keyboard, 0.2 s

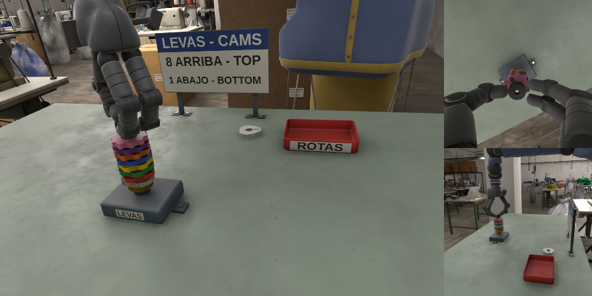R -155 169 421, 0 100 0, 60 0 -80, 33, tips 0 -29 158, 15 26 160, -15 28 160. Camera 315, -4 46 89, 100 8 0

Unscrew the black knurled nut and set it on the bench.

> d1 e21 x1
